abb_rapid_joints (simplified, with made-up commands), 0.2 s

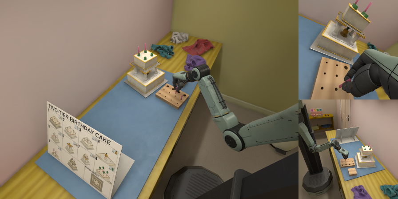R joints -55 11 109 0 -80 1, 386 472 115, 3 4 -100, 58 81 5, 0, tips 19 45 149, 22 67 150, 8 54 77, -13 50 69. Torso joints 679. Base. Camera -300 294 790, 57 32 -75, 49 -87 -1
MoveAbsJ [-55.1,10.9,109.0,-0.3,-80.2,0.5], v10, fine, tool0;
g_MoveTo 0.0;
Set_thumb [19.1,45.1,148.9];
Set_index [21.8,66.5,150.5];
Set_middle [8.3,53.8,76.8];
Set_ring [-13.4,49.7,69.1];
Set_torso [679.4];
Set_base [0.0,0.0,0.0];

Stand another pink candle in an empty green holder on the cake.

MoveAbsJ [-55.9,15.0,111.9,-0.9,-87.5,0.9], v300, fine, tool0;
Set_thumb [21.1,58.8,144.6];
Set_index [23.7,53.2,145.6];
Set_middle [8.3,53.8,76.6];
Set_ring [-13.4,50.1,68.4];
